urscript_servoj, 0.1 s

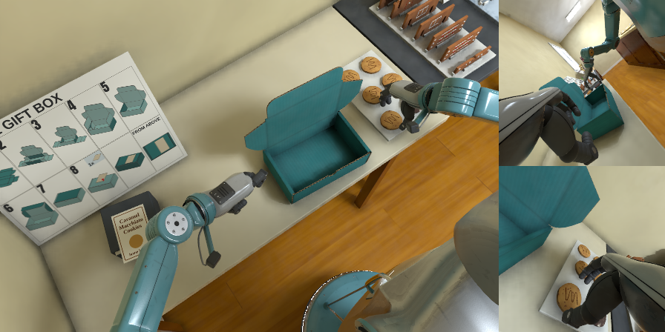R joints 27 47 -35 127 22 -86 55, 455 -248 43, -1 0 -100, 99 -11 -1, 64, tips 15 7 125, 21 86 125, 4 86 125. L joints 64 69 -72 112 129 -38 -67, 432 176 120, 10 -41 -91, -21 88 -42, 22, tips 17 -21 107, 17 -73 107, 7 -44 74. Torso joints 293. Base. Camera 161 284 900, 38 -16 -91, -50 -86 -6
servoj([0.4792, 0.8242, -0.6078, 2.2136, 0.3832, -1.4971, 0.9516]) # right
rq_move(84) # right
set_thumb([0.015, 0.007, 0.125]) # right
set_index([0.021, 0.086, 0.125]) # right
set_middle([0.004, 0.086, 0.125]) # right
servoj([1.1106, 1.2096, -1.2608, 1.9479, 2.2496, -0.6620, -1.1659]) # left
rq_move(197) # left
set_thumb([0.017, -0.021, 0.107]) # left
set_index([0.017, -0.073, 0.107]) # left
set_middle([0.007, -0.044, 0.074]) # left
set_torso([0.293])
set_base([0.000, 0.000, 0.0000])

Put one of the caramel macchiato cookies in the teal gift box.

servoj([0.4508, 0.8264, -0.6431, 2.1743, 0.3386, -1.4284, 0.9699]) # right
rq_move(83) # right
set_thumb([0.015, 0.007, 0.124]) # right
rq_move(198) # left
set_index([0.016, -0.073, 0.107]) # left
set_middle([0.006, -0.044, 0.074]) # left
set_base([0.000, 0.000, 0.0003])
